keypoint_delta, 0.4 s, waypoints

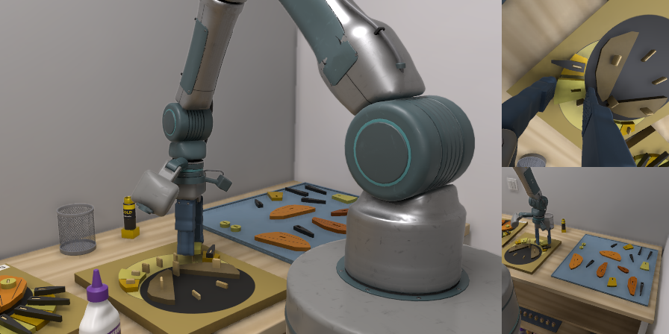R -126 419 1048, -2 100 -8, -18 -9 -98, 48. Base. Camera 472, 0 24 97, 100 0 0

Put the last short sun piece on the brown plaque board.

R500504499499499491502501510 B500500500
